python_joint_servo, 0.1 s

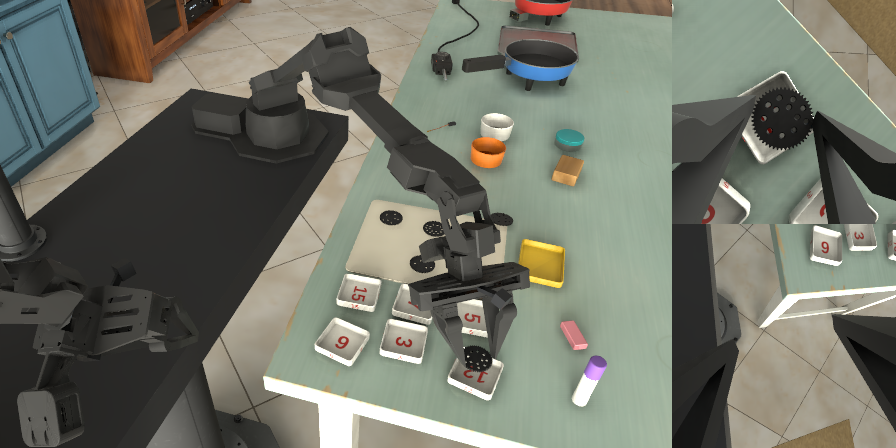R joints 61 -21 135 -1 30 139, 231 -173 153, 30 50 -81, 91 11 40, 66. L joints 41 55 41 8 55 163, 556 10 51, 29 -40 -87, -81 -58 0, 41. Camera 535 -461 635, -26 72 -64, 94 34 0
right.servo_j([1.056, -0.359, 2.353, -0.022, 0.524, 2.424])
right.gripper.move(0.066)
left.servo_j([0.714, 0.964, 0.720, 0.138, 0.958, 2.850])
left.gripper.move(0.041)

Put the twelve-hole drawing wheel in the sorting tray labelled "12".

left.servo_j([0.714, 0.979, 0.698, 0.137, 0.964, 2.851])
left.gripper.move(0.038)
